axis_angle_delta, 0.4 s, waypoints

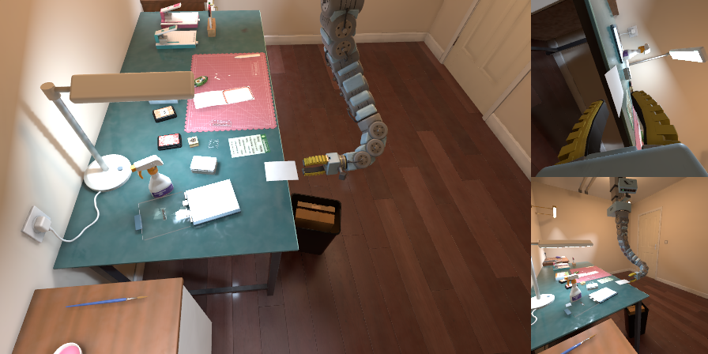R 397 -65 15, 13 -99 -9, 1 -9 100, 41. Base. Camera 1101 -224 920, -58 0 -81, -3 100 2

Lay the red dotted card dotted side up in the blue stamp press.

position: 0.0 -0.4 -1.3; rotation: -0.99 -0.09 -0.10 5.1; gripper: 4.2
base: 0.0 0.0 0.0
